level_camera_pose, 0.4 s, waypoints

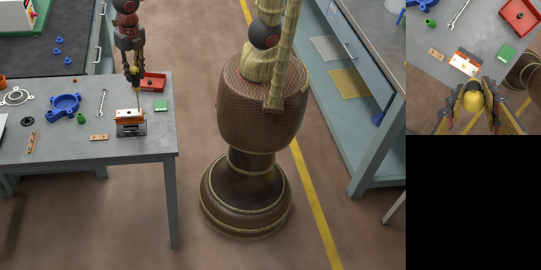R -225 853 1062, -3 100 0, 75 2 67, 31. Base. Camera 1974, 1 74 67, 100 -2 0
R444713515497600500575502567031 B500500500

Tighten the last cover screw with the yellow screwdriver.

R445715516498600501596502471000
